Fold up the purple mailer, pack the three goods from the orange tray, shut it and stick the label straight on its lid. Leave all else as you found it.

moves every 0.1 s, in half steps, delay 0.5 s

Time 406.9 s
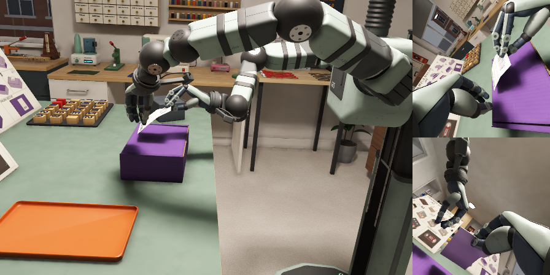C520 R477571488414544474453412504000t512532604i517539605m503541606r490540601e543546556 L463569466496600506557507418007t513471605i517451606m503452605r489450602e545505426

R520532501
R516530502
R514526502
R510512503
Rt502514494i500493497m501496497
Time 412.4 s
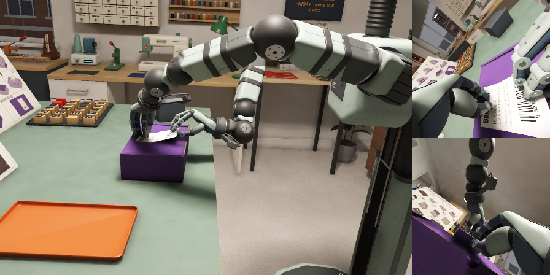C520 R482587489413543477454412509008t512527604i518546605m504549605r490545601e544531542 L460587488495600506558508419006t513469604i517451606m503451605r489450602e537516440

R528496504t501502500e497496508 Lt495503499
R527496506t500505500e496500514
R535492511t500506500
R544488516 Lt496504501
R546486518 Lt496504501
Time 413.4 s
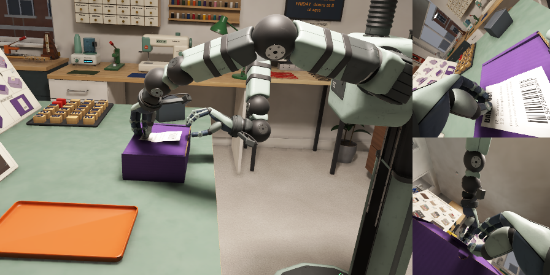C520 R497584491413543477454412509018t513523604i518554606m503555606r489555602e543528546 L460587489495600506558508419006t513470604i517451606m503451605r489450602e537516440

hold
R498502502
R496504501
R496504501
hold
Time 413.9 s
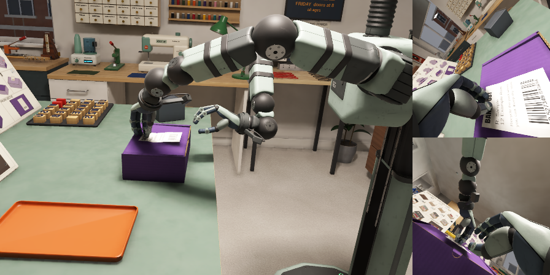C520 R499584492413543477454412509018t513524604i518554606m503555606r489555602e543527546 L460587489495600506558508419006t513470604i517451606m503451605r489450602e537516440

Lt495505501
hold
R500494514t500498500i500502500m500502500r500502500 L503514496
R500472548t500495500i500506500m500506500r500506500 L503498496
R499454583503500496500t500491500i500509500m500509500r500509500 L512484498
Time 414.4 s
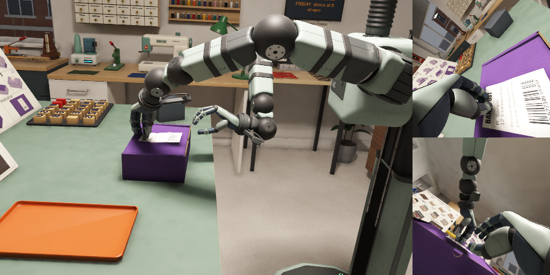C520 R498584492413543477454412509018t513524604i518554606m503555606r489555602e543528546 L460587489495600506558508419007t513470604i517451606m503451605r489450602e537516440

R501450601506500489500t500489500i500511500m500511500r500510500 L544474500t497504501e518462468
R504454605510502483500t500488500i500512500m500511500r500511500 L570474505t502499500
R504456605515502478500t500488500i500512500m500511500r500511500 L564492505500502500500t504496500
R500460607518502474500t500488500i500512500m500511500r500512500 L538510503
R496466606518504472500t500488500i500511500m500512500r500512500 L514520500
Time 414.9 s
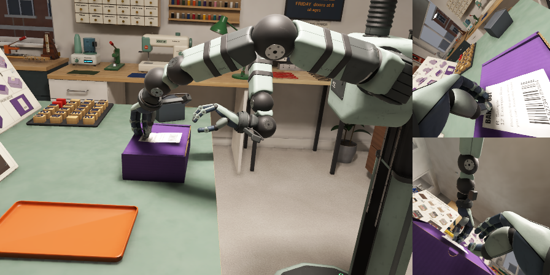C520 R498581498413544477453412509024t513521604i518557606m503558606r489558602e544520553 L460587488496600505558507419009t510472605i517451606m503451605r489450602e537514440

R496470604518502472500t500488500i500511500m500512500r500511500 L504522501
R498468607518502472500t500488499i500511499m500512500r500511500e588382463 L502520500
R500464593517504476500t500491498i500508498m500509499e578412472 L504514497
R501476555r500506500e542462500 L504516497
L502510500t500502500
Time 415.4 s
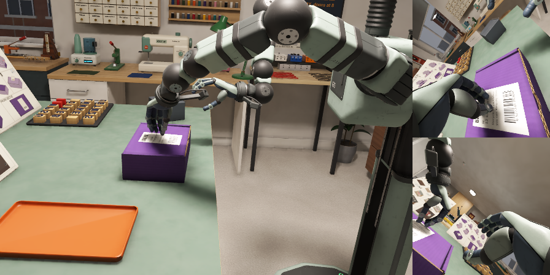C520 R498570526423562484438422500058t512504605i518575606m503574606r489575602e555497575 L472585489496600505557507418008t512471605i517451606m503451605r489450602e541507433

Rm500501500 L500492500t501504500
R498502500i500504499 L510476499
L544468500
L568476501t500500501
L552496501t500499500
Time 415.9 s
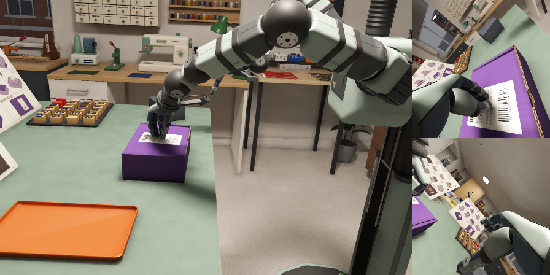C520 R498563547435576493424435493081t512490603i518585605m503589605r489589603e570478570 L472588489495600506557507418004t512468604i517451606m503451605r489450602e541509433

L520514501
L502522500
L498522502
L500520500
L504516499
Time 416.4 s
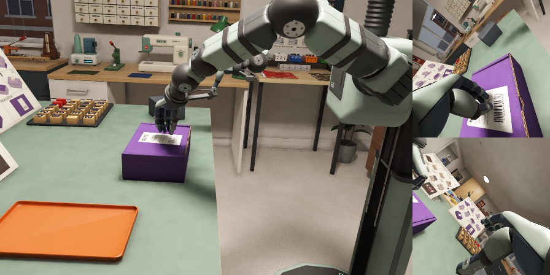C520 R498564547435576494424435493081t512490603i518588605m503589605r489590603e570478570 L481583489496600505557507418008t513471605i517451606m503451605r489450602e545502429

L506512499
hold
L502512500t500502501
Lt501503501
hold
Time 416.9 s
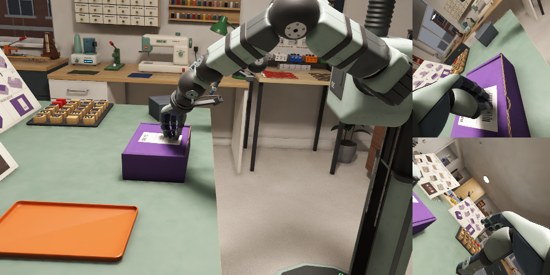C520 R498564547435576494424435493081t512490603i518588604m503589605r489590603e570478570 L481588489496600506557507418006t513470604i517451606m503451605r489450602e544504429

L502512498
hold
Lt501503502
R502498500
hold
Lt500504501
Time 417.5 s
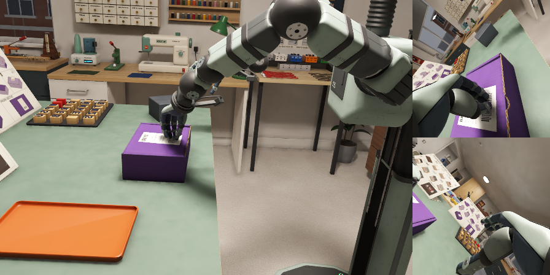C520 R498564547435576494424435493081t512490603i518588604m503589605r489590603e570478570 L481588489495600505557507418006t513469604i517451606m503451605r489450602e544504430

hold
hold
hold
hold
hold
Lt500504501
hold
hold
Lt500505501
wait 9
Lt501505500
hold
hold
hold
Lt500505502
hold
Li500500499
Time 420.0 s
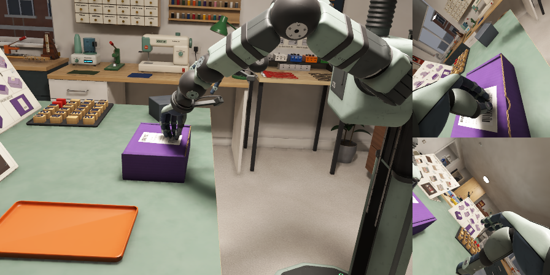C520 R498564547435576494424435493081t512490603i518588604m503589605r489590603e570478570 L481588489495600506557507418007t513470604i517451606m503451605r489450602e544504430

hold
hold
hold
Li500500501
hold
Lt500505502
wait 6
Lt500506501
hold
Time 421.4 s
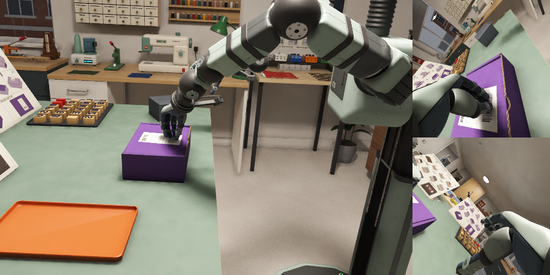C520 R498564547435576494424435493081t512490603i518588604m503589605r489590603e570478570 L481588489495600506557507418007t513470604i517451606m503451605r489450602e544504430

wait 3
L504486497t501507502i500499500m500499500r500499500
L505458495t501511501i500495500m500495500r500495500
L505430480502498502500t500510500i500492500m500492500r500492500
L511424461i500489500m500490500r500491500
L522440438504494503500t499507499i500489500m500489500r500490500
L530462423504492503500t500508499i500488500m500489500r500489500e548486432
L534476416504492503500t500510499i500488500m500488500r500488500
L534478416504492503500t500511500i500488500m500488500r500487500
L534478414504490503500t500512500i500489500m500488500r500488500
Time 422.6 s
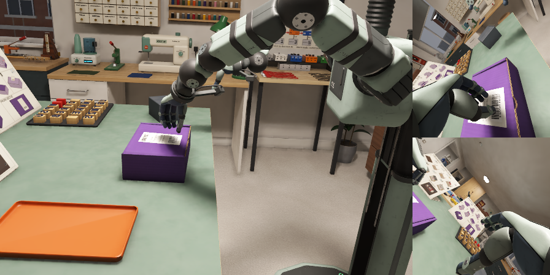C520 R498564547435576494424435493081t512490603i518588604m503589605r489590603e570478570 L482577485495600506558508419025t513481605i517444606m503444605r489444602e549497426

L536478416504492503500t500512500i500489500m500488500r500488500
L537478416504492503500t500512500i500489500m500489500r500489500
L536478416504490503500t500511499i500490499m500489500r500491500
L534476416503490504500t500508498i500492498m500491499r500491500
L531478421502492502500m500494500
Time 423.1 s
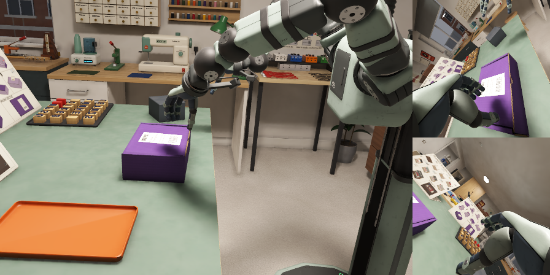C520 R498564547435576494424435493081t512490603i518588604m503589605r489590603e570478570 L490569463492599509564512424056t513495605i517426606m503426605r489426602e564495407

L523486453502496500500
hold
R501500504 L502500500t500501500
L500500502498500500500
hold
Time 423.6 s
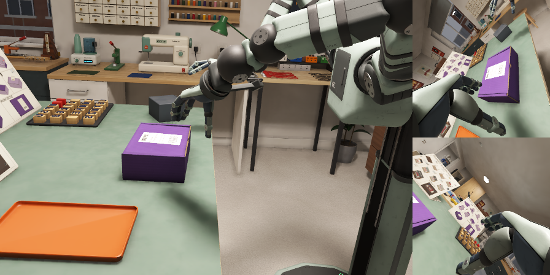C520 R498564547435576494424435493081t512490603i518588604m503589605r489590603e570478570 L499564440488598512569517430081t513509603i517414605m503411605r489411602e583498393

hold
hold
hold
hold
hold
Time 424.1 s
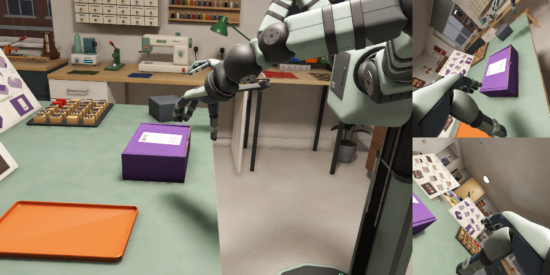C520 R498564547435576494424435493081t512490603i518588604m503589605r489590603e570478570 L499563438488598512570517430081t513511603i517414605m503410606r489410602e585498392

hold
hold
hold
hold
hold
